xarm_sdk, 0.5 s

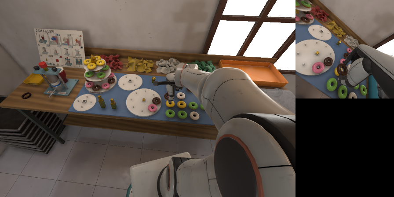R 487 -106 148, -1 0 -100, 97 -25 0, 31, tips 22 30 176, 21 102 178, 9 62 97, -14 59 86, -31 57 78. Base. Camera 16 138 726, 63 -15 -76, -23 -97 0
arm.set_servo_cartesian([487.1, -105.5, 147.9, -179.7, 0.2, 75.7])
arm.set_gripper_position(194)
arm.move_thumb(21.8, 29.8, 176.1)
arm.move_index(21.1, 102.2, 177.7)
arm.move_middle(9.2, 62.2, 97.0)
arm.move_ring(-13.9, 58.8, 86.3)
arm.move_little(-30.5, 56.8, 78.2)
base.move(0.0, 0.0, 0.0)

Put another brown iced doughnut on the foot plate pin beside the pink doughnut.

arm.set_servo_cartesian([501.9, -42.8, 150.9, -179.4, -0.5, 66.8])
arm.set_gripper_position(100)
arm.move_thumb(21.8, 32.3, 176.0)
arm.move_index(21.7, 99.8, 177.8)
arm.move_middle(9.2, 62.2, 97.6)
arm.move_ring(-14.2, 58.3, 86.9)
arm.move_little(-29.4, 56.8, 78.6)
base.move(0.1, 0.2, 0.0)
